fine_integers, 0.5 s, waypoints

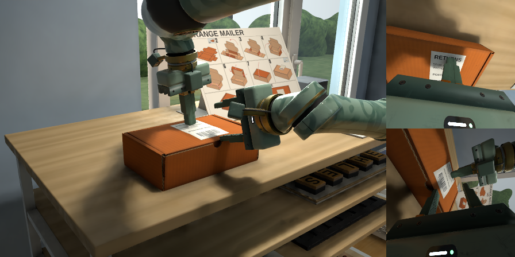R 465 72 109, 95 -8 -31, 31 -4 95, 56. L 580 66 88, -2 -15 -99, -8 -99 15, 0. Base. Camera -29 582 322, 72 -62 -31, -65 -76 0
46533,7204,10933,14953,13633,10002,5579,57980,6555,8750,29876,-1230,-180,0,0,0,0

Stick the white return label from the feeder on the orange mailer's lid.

44502,-2276,14780,17402,15991,7778,6008,56193,6954,9666,29930,-1204,-131,175,-13,-7,-3
